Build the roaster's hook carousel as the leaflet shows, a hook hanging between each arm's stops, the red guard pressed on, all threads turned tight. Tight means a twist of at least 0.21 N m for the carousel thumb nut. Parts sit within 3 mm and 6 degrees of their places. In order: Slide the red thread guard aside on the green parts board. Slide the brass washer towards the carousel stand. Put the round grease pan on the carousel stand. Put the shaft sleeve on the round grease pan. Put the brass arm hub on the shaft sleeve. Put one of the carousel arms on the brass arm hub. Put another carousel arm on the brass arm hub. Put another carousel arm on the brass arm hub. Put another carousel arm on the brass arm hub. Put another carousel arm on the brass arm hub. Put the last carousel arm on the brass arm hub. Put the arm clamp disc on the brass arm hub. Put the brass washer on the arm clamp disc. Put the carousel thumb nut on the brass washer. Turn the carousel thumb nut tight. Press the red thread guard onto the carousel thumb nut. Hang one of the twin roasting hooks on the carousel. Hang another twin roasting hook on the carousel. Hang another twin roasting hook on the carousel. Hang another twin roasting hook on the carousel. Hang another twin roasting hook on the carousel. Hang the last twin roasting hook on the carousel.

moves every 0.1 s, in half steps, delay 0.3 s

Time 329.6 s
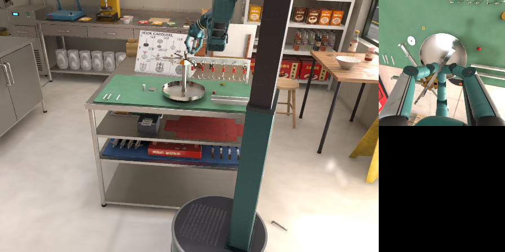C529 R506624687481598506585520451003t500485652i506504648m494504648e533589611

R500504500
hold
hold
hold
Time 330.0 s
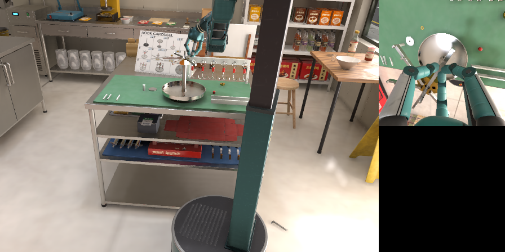C529 R506628687481598507585520451003t500485652i506504648m494504648e533590610

Rt500511494i493496495m508496495
Rt500502498i503502501m497502501
Rt500494500i512507504m488507503
Rt500493501i513507505m487508504
Rt500494501i512507504m487507504
Rt500498500i505503501m495503501
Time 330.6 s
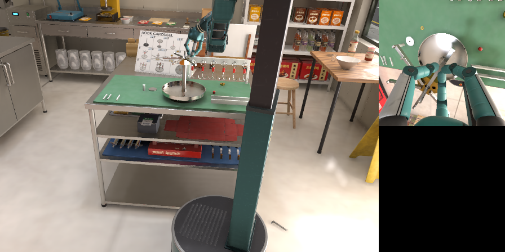C529 R506628687481598507585520451005t500484652i507504648m493504649e533590610

Ri501501500m499500500
R500498500
R498476498502498498500
R489448495506496495500
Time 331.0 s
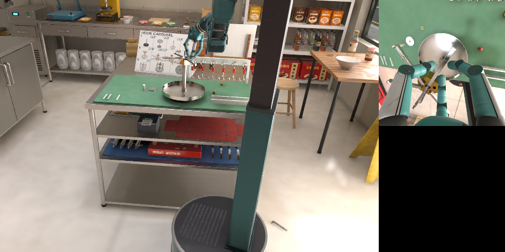C529 R506627686481598507585520451029t500477653i520511653m480512653e533590610

R460430482509490493500
R430426466511484491500t500499501i501500500m499500500
R409444442507480489500
R402470421503478492500t500497500i502501500m498501500
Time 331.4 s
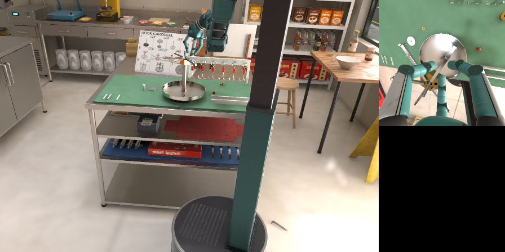C529 R505622686483598508586519452029t500478652i520511653m480511652e532589610

R403486408501476494500m498501500
R407494404499476494500
R411496403500478496500t500497500i502501500m497502500
R412496401500478498500t500498500i502501500m498501500
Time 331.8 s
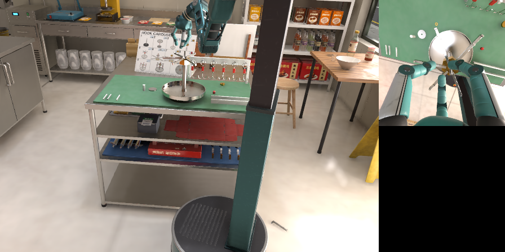C529 R487610675488598512593516466031t500476653i521512653m480512652e522591607

R412496399500478500500t500497500i503502500m497502500
R414496397502478502500
R416496397503478506500t500497500i503502500m497502500
R418494395503478508500
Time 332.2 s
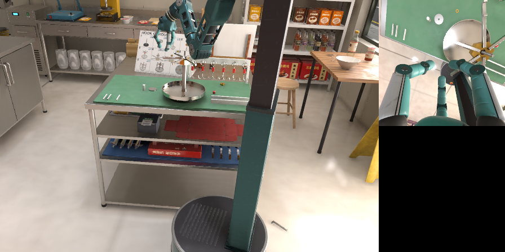C529 R467609653489599511598512483037t500473652i523513653m477513652e513595597

R422490394503478510500
R423490392503478512500
R423490392504478514500
R427490392504478514500
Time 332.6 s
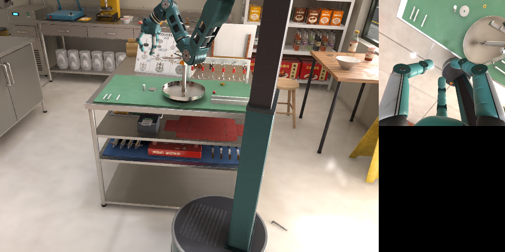C529 R449608631485598512599515499044t500470652i526515653m474515652e506598587

R429488389504480516500
R433488391504482518500
R445488406502484518500
R458490428502488514500
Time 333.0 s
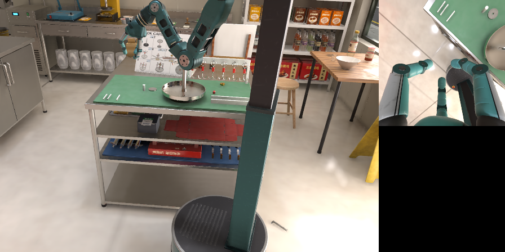C529 R432605607474596512596524516045t500469652i526515653m473515652e502600576

R475494461501492508500
hold
hold
hold
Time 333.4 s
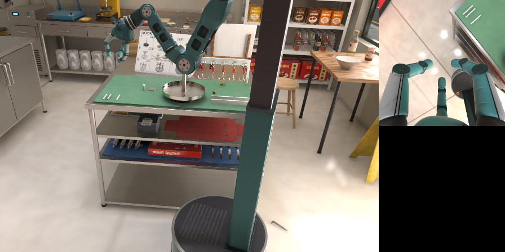C529 R420603588463592511590533527045t500469652i526515653m473515652e501602568

hold
hold
R500500498 B498500496
B490500483
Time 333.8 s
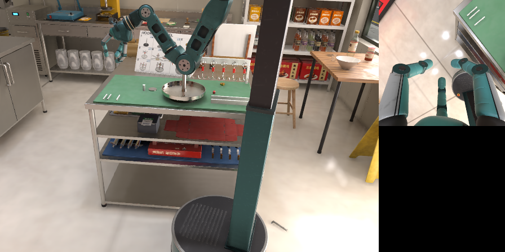C529 R418602585461591511589535529045t500469652i526515653m473515652e501602568

R502500500 B480501465
R508496503 B471501450
B467502443
B466502442
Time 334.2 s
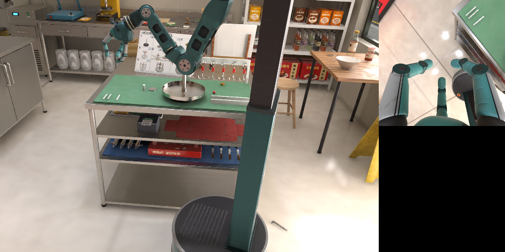C529 R419603587461592511590535527045t500469652i526515653m473515652e503602568

R502500498 B471501450
B479501465
B490500482
R488504501 B498500493
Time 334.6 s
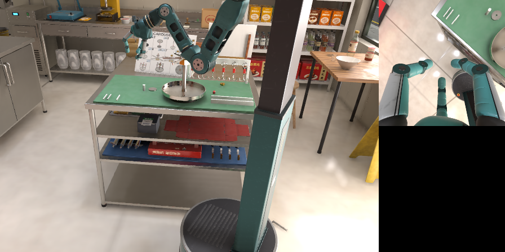C529 R441602603463591517593535512045t500469652i526515653m473515652e519602571

B502500491
R496502502 B503500480
B503500469
R506498499 B504500460
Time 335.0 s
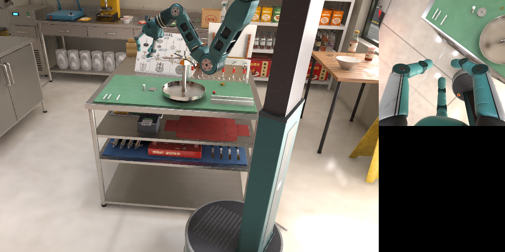C529 R450602608464591520593535506045t500469652i527515653m473515652e526602571

B505500452
R500500502 B506500445
R498502504 B507500438
B507500432
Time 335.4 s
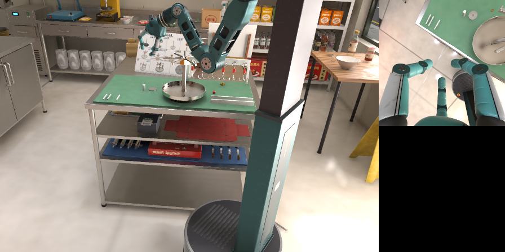C529 R455603619466591523594535498045t500469652i527515653m473515652e527602575

B507500427
B508500424
R504498500500502500500 B509499421
B509499419
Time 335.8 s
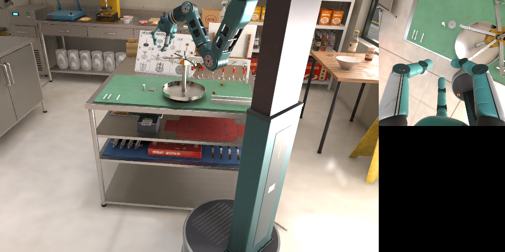C529 R469603641471591529592535481045t500469652i527515653m473515652e532602584

B508499418
B508499419
B509499421
B509499424
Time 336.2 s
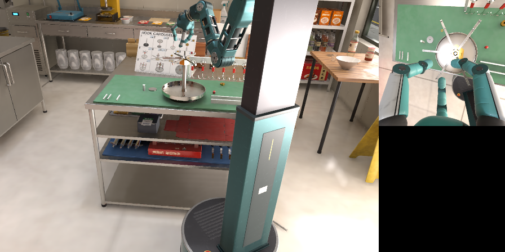C529 R490602662478591534586535462045t500469652i527515653m473515652e541602594

R500500500 B508500427
B507500432
B506500439
B505500446
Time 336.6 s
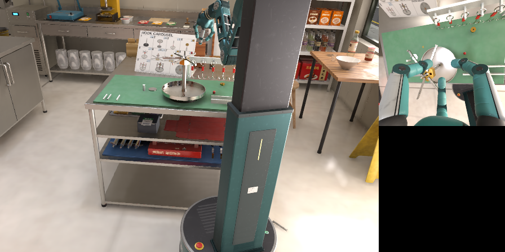C529 R523603682488591539572535440045t500469652i527515653m473515652e552602602

B505500453
R498500498 B504500461
B503500470
R498500500 B502500479
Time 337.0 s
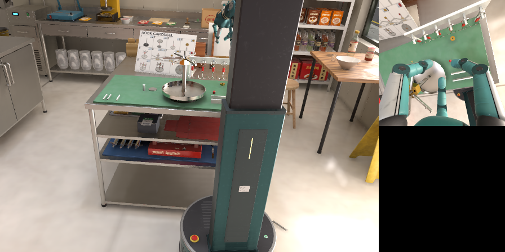C529 R548603690495591540560535428045t500469652i527515653m473515652e562602606

B502500488
R496498498500498500500
hold
R500500500
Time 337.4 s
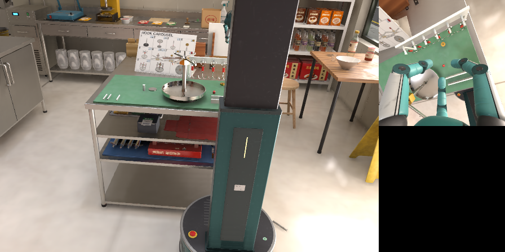C529 R561603692499591540553535422045t500469652i527515653m473515652e567602607

hold
hold
hold
Rt500493502i506503502m494503502
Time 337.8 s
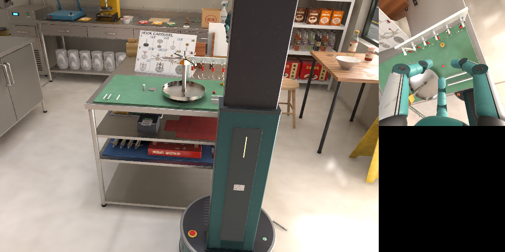C529 R562603693499591540552535422045t500469652i527515653m473515652e568602608

Rt500477505i520512504m480511504
Rt500459503i534520503m465520503
Rt500457498i537521498m462522498
Rt500473495i528516495m473516495
Rt500485496m486508496
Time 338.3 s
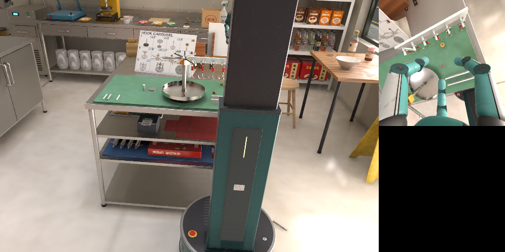C529 R562603693499591540552535422075t500453657i539523656m461523656e568602608

hold
hold
hold
R525518487494506501500t500510500i497498500m503498500
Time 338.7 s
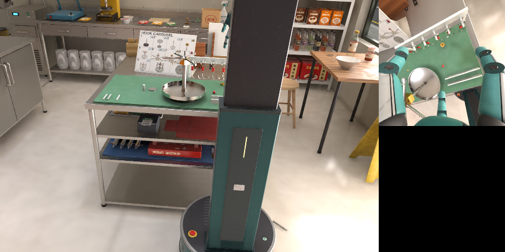C529 R562603693499591540552535422148t500416653i572542653m428542653e568602608

R549536474486512504500t500514500i492495500m508495500
R570552460479518506500t500512500i490494500m510494500
R583560452477522507500t500508500i490494500m509495500
R589564448477524507500t500505500i490494500m509495500
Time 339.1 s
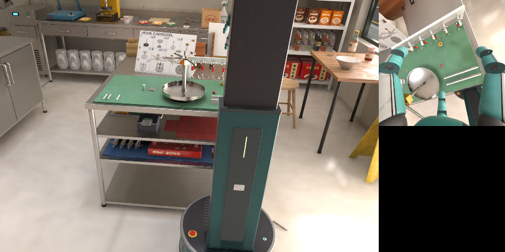C529 R564604691500592539551534421148t500417653i572542653m428542653e568602607

R588564446477526507500t500504500i490494500m509495500
R586564446477530509500t500505500i490494500m509495500
R586564444479530508500t500506500i490494500m509495500
R588562442481532506500t500507500i490494500m510495500
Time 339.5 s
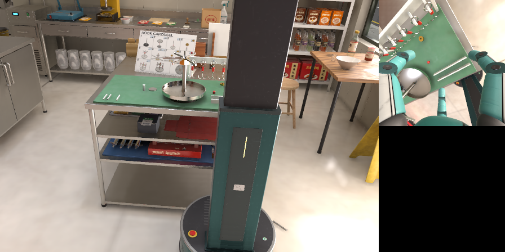C529 R581617681499597523536522409121t500431653i559534653m440535653e573604601

R586560440483532506500t500508500i490494500m510494500
R586560438485534506500t500508500i490494497m510494500
R585558436487534506500t500508500i490494492m510494495
R583556436488534503500t500508500i490494488m510494490
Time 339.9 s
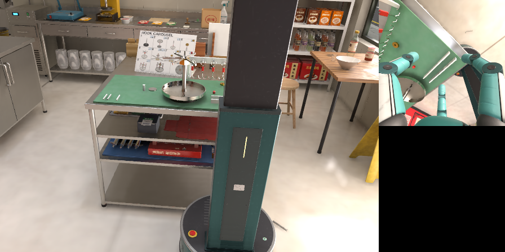C529 R600631668496600508513509401098t500438653i547527653m451528653e577605595

R583556434490534501500t500509500i490494487m510494486
R581556432492536501500t500512494i490494492m510494489
R581554430494536499500t500512489i491495496m510494493
R581552430496536496500t500511486m508495498
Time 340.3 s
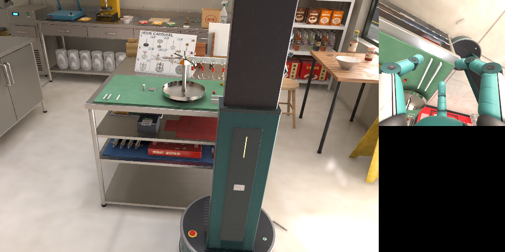C529 R621645652491600499484497401066t500450653i531518643m467519646e580606590

R580552428498534496500t500511489m505497499
R578550427497534494500t500509495
R578548427499536492500t500507498
R578548423501536490500t500505500
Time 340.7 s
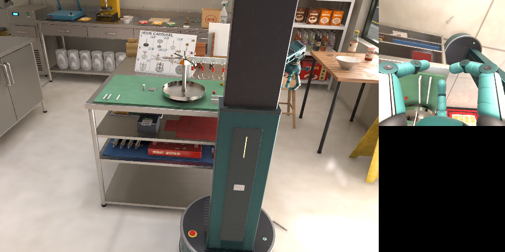C529 R638657637490599497458493409039t500466640i521512637m478513637e582606586

R578548421501536488500t500494503i498499499m502499499
R565538432501530488500t500502500i499500500m501500500
R549526450501522490500
R527514473499512494500
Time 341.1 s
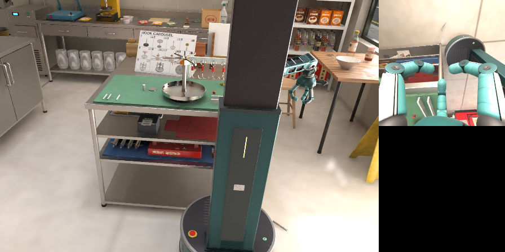C529 R653667622493600499438495422032t500474637i521512637m479512637e586606582

R509504491500504496500t500502499
hold
hold
hold
